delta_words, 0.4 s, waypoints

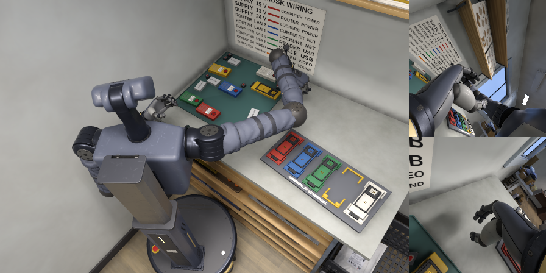R 289 1059 987, 0 100 -1, 94 0 -34, 30, tips 15 24 124, 24 70 126, 6 69 125, -10 40 66, -22 39 59. L -284 873 791, 72 -38 -59, -48 34 -81, 52, tips 15 -14 124, 21 -80 125, 4 -80 125, -12 -81 122, -27 -83 109. Base. Camera 1154, -12 80 58, 99 15 0

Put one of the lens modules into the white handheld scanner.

R left 57 down 15 away 92 ccw 6 close 1t500500500i500500499m500500500r500500500l500500500 L right 0t500501500i500500500m500500500r500500500l499499501 B500500500
